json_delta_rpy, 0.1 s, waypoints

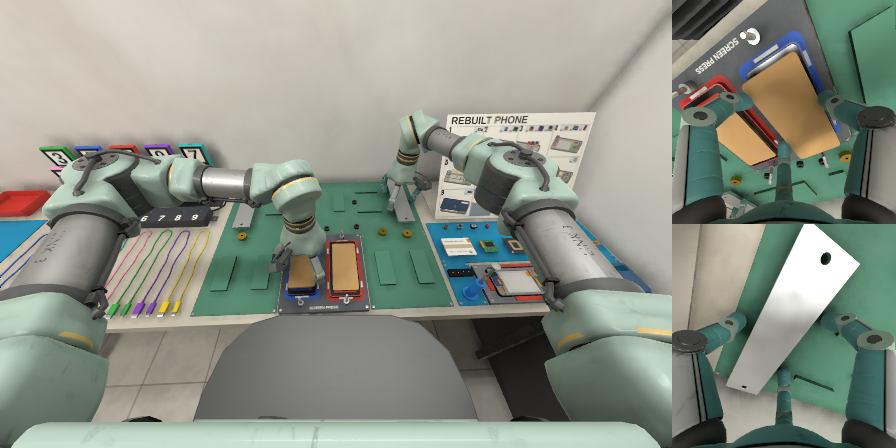R 666 -201 17, 0 0 -100, -4 100 0, 94, tips 0 -55 146, 47 27 146, -48 27 146. L 397 68 48, 0 -1 -100, -4 100 -1, 79, tips 0 50 146, 40 -24 146, -39 -22 146. Base. Head 0 48. Camera 106 0 521, 67 0 -75, 0 -100 0

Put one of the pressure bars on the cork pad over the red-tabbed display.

{"right": {"position": {"x": -0.3, "y": -0.4, "z": 0.0}, "thumb": {"thumb_x": 0.0, "thumb_y": -0.9, "thumb_z": 0.0}, "index": {"index_x": -0.4, "index_y": -0.4, "index_z": 0.0}, "middle": {"middle_x": -0.4, "middle_y": 0.1, "middle_z": 0.0}}, "left": {"position": {"x": -0.3, "y": 0.6, "z": -15.8}, "rotation": {"roll": 1.1, "pitch": 0.1, "yaw": -1.1}, "grip": 0.45, "thumb": {"thumb_x": 0.0, "thumb_y": -9.3, "thumb_z": -0.9}, "index": {"index_x": -3.5, "index_y": 6.2, "index_z": -0.2}, "middle": {"middle_x": -0.2, "middle_y": 4.3, "middle_z": -0.2}}, "base": {"forward": 0.4, "left": 0.3, "turn_left": 0.0}, "head": {"pan": 0.5, "tilt": -0.2}}
